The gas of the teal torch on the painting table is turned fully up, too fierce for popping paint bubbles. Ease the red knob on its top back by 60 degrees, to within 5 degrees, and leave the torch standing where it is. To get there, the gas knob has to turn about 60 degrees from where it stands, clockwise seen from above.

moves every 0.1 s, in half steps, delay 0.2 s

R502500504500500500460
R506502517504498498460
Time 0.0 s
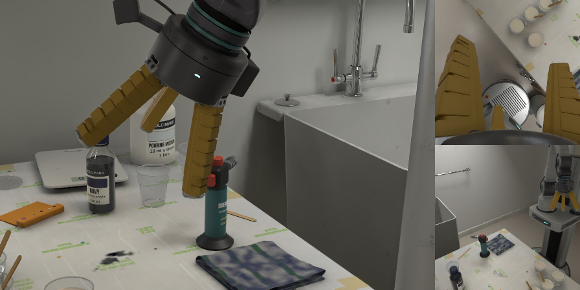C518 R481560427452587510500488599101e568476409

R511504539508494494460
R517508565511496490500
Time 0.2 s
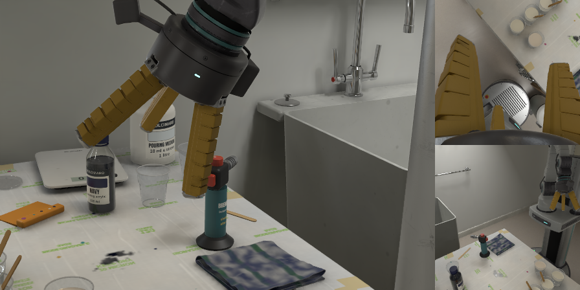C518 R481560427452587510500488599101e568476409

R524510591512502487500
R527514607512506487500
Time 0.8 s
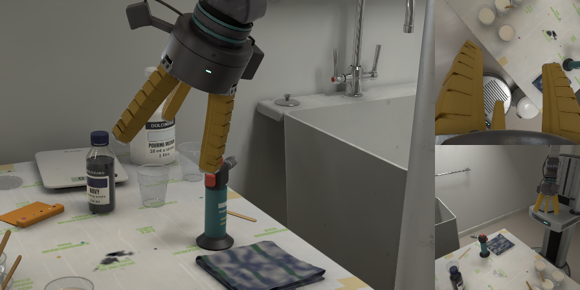C518 R487564451463591520498477597086e562476411

R534516613507500487500
R534518613508498489500
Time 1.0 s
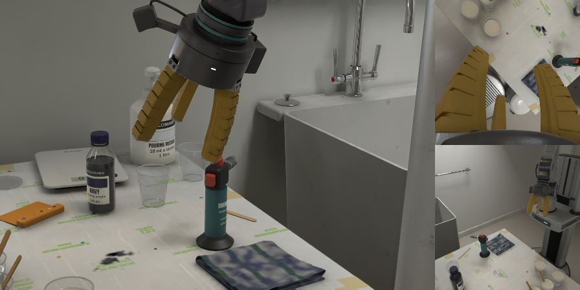C518 R490566462467592523497475597069e558476414

R534520613508498489500
R533520611505496488500
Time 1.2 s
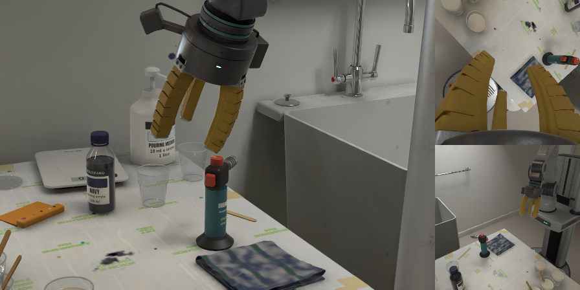C518 R493567473472593525496473596052e554477419

R534520608505494488500
R534522608506492490500
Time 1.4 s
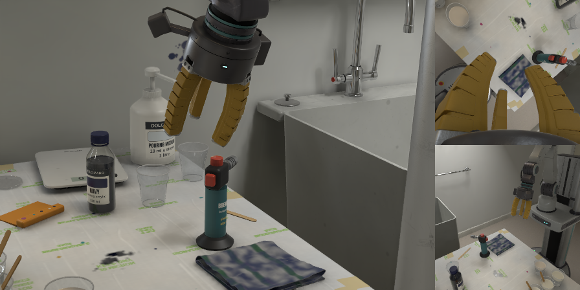C518 R496569484475593527493471595051e551479425

R533524606506492490500
R533526605506490490500
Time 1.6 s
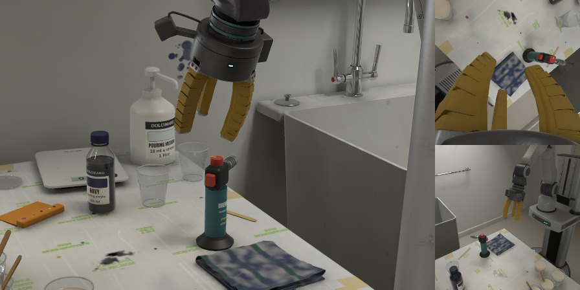C518 R499572495478594528489470595051e548481431

R533526605506488490500
R529524593506486490500
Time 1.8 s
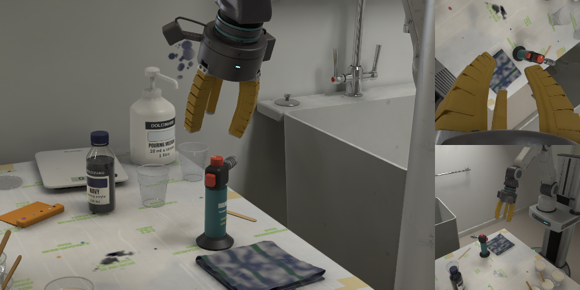C518 R501574506481594529485469594051e546484439

R523520578506482490500
R516514550505486493500
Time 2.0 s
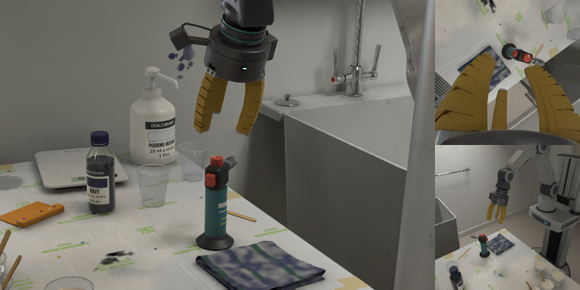C518 R504577517483594529479468592051e544488446

R511506521
hold
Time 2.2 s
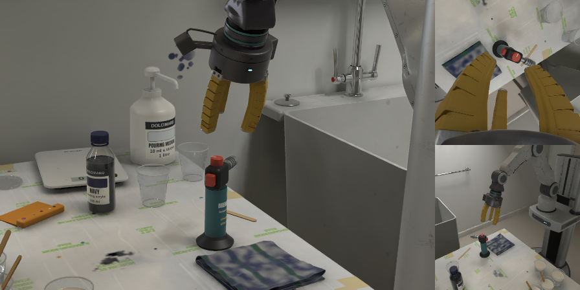C518 R506579524484594530472467590051e543491452

hold
R503500501500500500500
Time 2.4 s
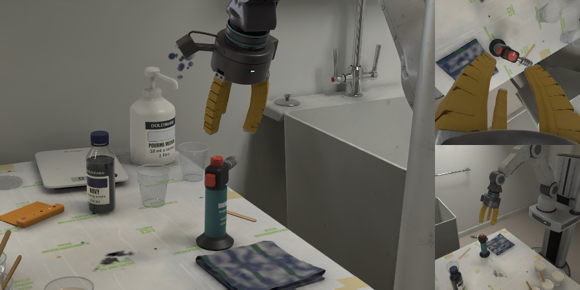C518 R507580525485594530471467590051e543493454

hold
R498504505497500499500
R490522525486500494500
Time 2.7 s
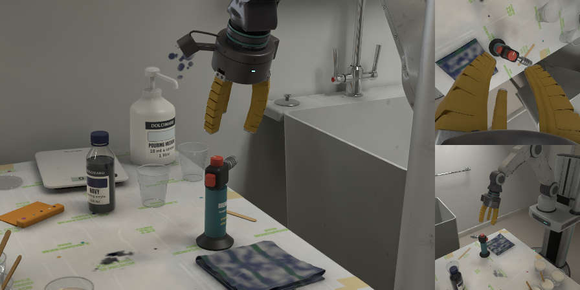C518 R507580525485594530471466590051e543492454

R483542542473500487500
R484562544467500483500
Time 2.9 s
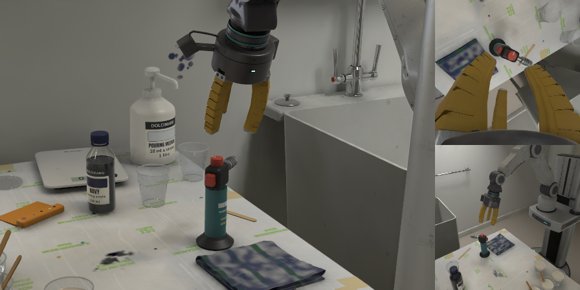C518 R507580525485594530471467590051e543493454

R488570533468500485500
R493562517476500488500
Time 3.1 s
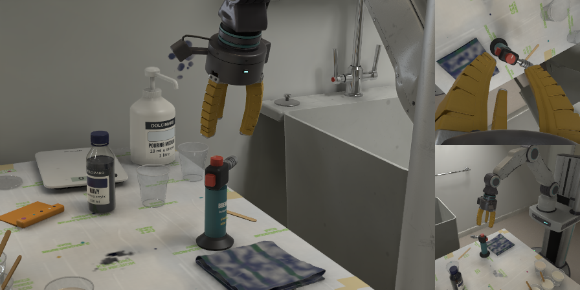C518 R505584530490597521469477592051e539500462

R498546505482500491500
R502522499491500496500
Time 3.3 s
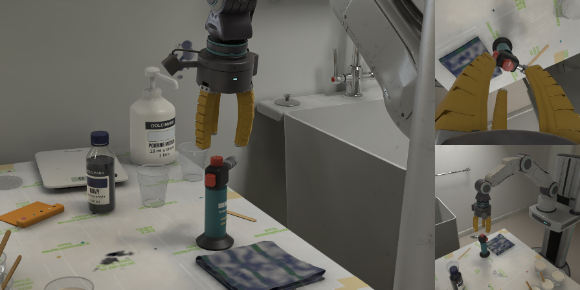C518 R503592533496600508468491594051e535512471

R502508499
hold
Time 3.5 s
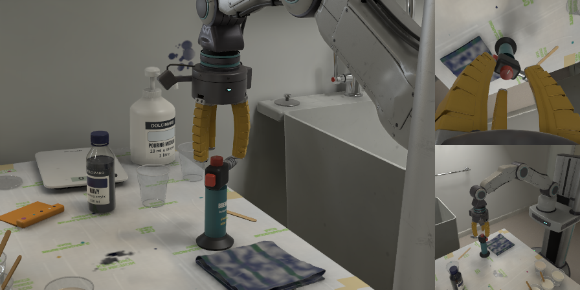C518 R503597534499600501468499595051e533520476

R503498501500500500500
R503498501
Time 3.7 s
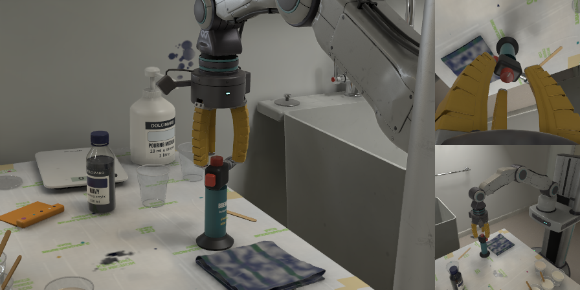C518 R503598534500600500468500595051e532522476

hold
hold
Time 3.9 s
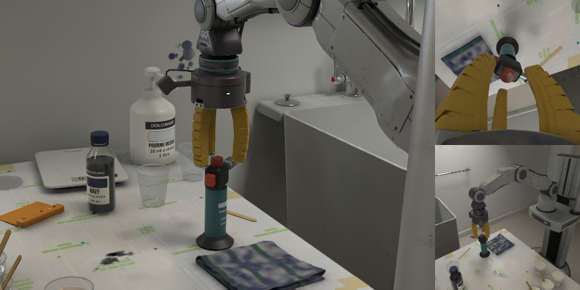C518 R503598534500600500468500595051e532522476

hold
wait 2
R503498501
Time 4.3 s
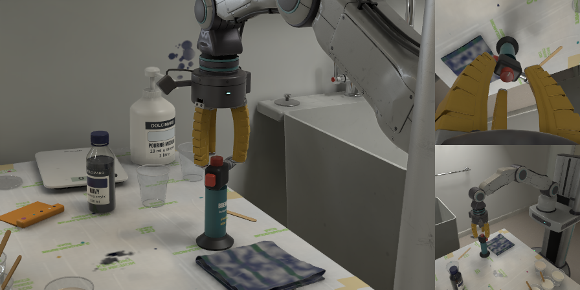C518 R503598534500600500468500595051e532522476

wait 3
R502502499500500500460
R501504497500500500460
R499502498500500500460
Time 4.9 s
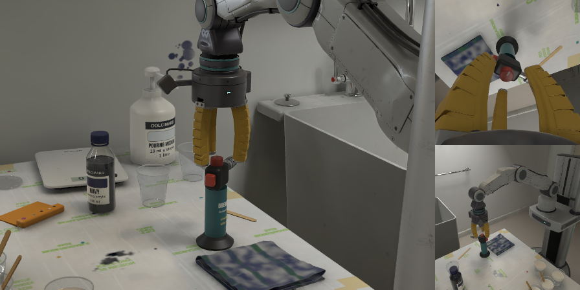C518 R503598534500600500468500595051e532522476

R500500500
hold
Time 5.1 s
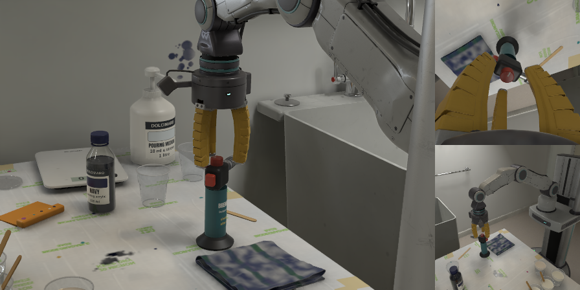C518 R503598534500600500468500595051e532522476

R503500501500500500460
R502498499500500500460
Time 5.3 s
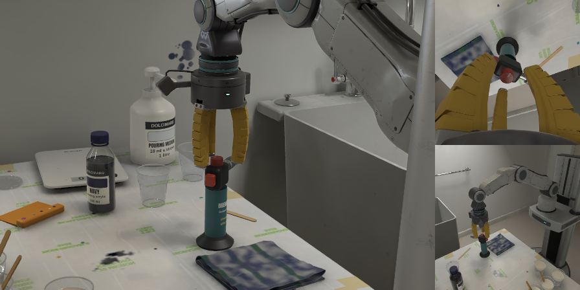C518 R503598534500600500468500595046e532522476

R502498499500500500466
hold
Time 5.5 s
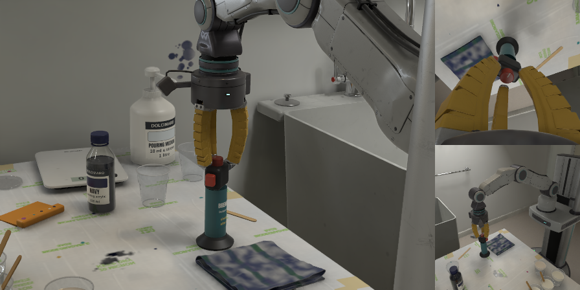C518 R503599534500600500468500595030e532522476

hold
hold
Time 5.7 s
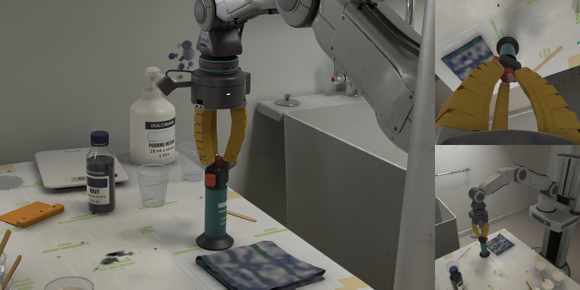C518 R503598534500600500468500595020e532522476

R503510501
R503520501500504500500
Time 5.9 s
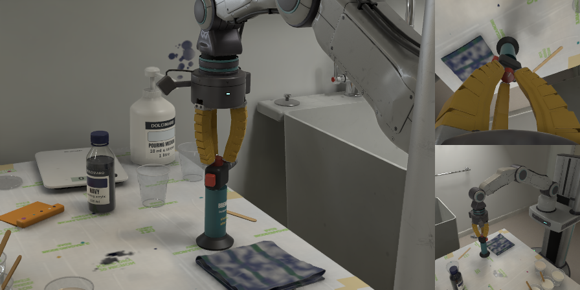C518 R503598534500600500468500595018e532522476

R503520501500520500500
R503520501500542500500
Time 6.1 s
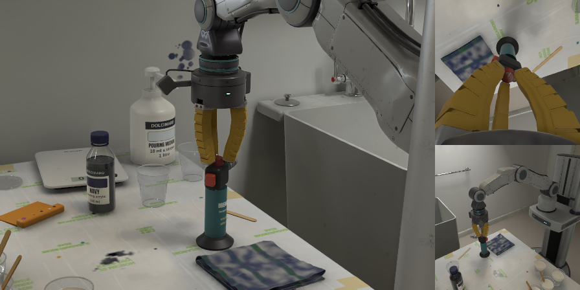C518 R503598534500600500468500595018e532522476

R503518501497568499500
R503518501497590499500
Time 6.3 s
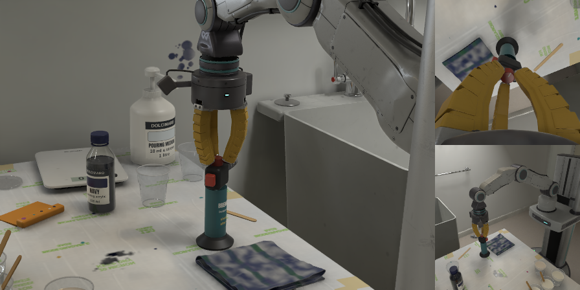C518 R503598534500600501478499597019e532522476

R503518501497600499500
R503518501500596500500
